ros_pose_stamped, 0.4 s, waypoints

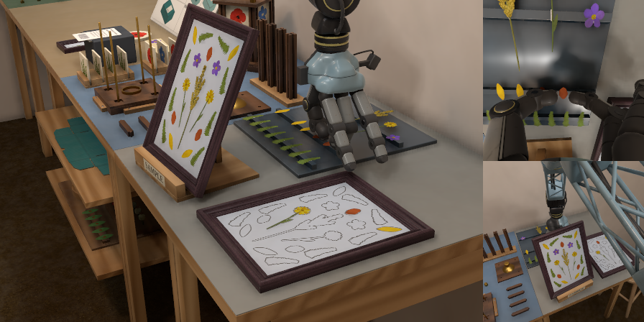R 803 34 25, -1 -1 -100, 4 -100 1, 18, tips 0 -22 158, 30 124 157, 0 19 160, -30 121 160. Camera 252 -1013 560, 30 85 -44, 93 -36 -4
pose: {position: {x: 0.8026, y: 0.0342, z: 0.0251}, orientation: {x: 1.000, y: 0.021, z: -0.005, w: 0.005}}
gripper: {position: 0.0180}
thumb: {thumb_x: 0.0000, thumb_y: -0.0221, thumb_z: 0.1577}
index: {index_x: 0.0303, index_y: 0.1243, index_z: 0.1570}
middle: {middle_x: 0.0000, middle_y: 0.0192, middle_z: 0.1605}
ring: {ring_x: -0.0303, ring_y: 0.1213, ring_z: 0.1601}

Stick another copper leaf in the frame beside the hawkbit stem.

pose: {position: {x: 0.8026, y: 0.0342, z: 0.0211}, orientation: {x: 1.000, y: 0.021, z: -0.004, w: 0.005}}
gripper: {position: 0.0159}
thumb: {thumb_x: 0.0000, thumb_y: -0.0209, thumb_z: 0.1575}
index: {index_x: 0.0303, index_y: 0.1244, index_z: 0.1569}
middle: {middle_x: 0.0000, middle_y: 0.0170, middle_z: 0.1600}
ring: {ring_x: -0.0303, ring_y: 0.1243, ring_z: 0.1570}
